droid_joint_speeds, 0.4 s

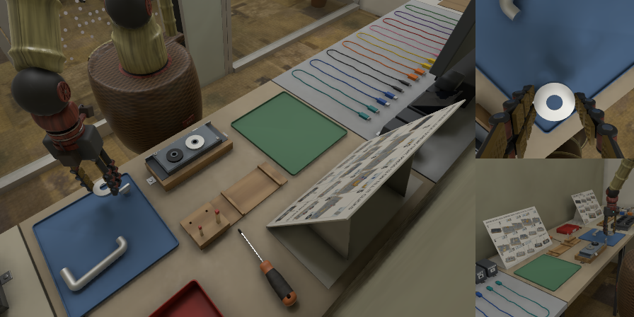R joints 55 -4 52 89 -1 42 -2, 315 -404 900, 0 -1 -100, -79 -61 1, 51. Torso joints 184. Base. Camera 826 -517 1479, -39 50 -77, 80 60 -1

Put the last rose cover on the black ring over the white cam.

[-0.49, -0.37, 0.07, 0.32, -0.02, -0.03, 0.60, 0.69, 0.001, 0.000, 0.000, 0.000]
